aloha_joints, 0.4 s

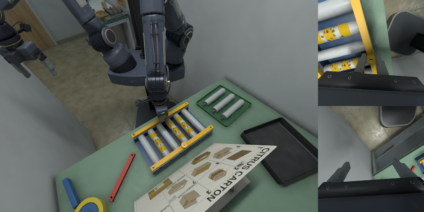R joints 15 -2 -4 101 -20 75 -15, 342 -392 1129, 0 0 -100, 0 100 0, 110. L joints -43 52 -35 111 17 30 107, 412 89 878, 0 0 -100, -97 -24 0, 24. Torso joints 564. Base. Camera 810 135 1454, -63 -8 -78, -1 100 -9
[-0.752, 0.914, -0.612, 1.938, 0.294, 0.526, 1.871, 0.22, 0.267, -0.035, -0.063, 1.764, -0.344, 1.310, -0.258, 1.00, 0.564, 0.000, 0.000, 0.000]

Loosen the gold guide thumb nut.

[-0.753, 0.913, -0.614, 1.938, 0.293, 0.528, 1.871, 0.33, 0.268, -0.035, -0.063, 1.765, -0.344, 1.310, -0.259, 1.00, 0.564, 0.000, 0.000, 0.000]
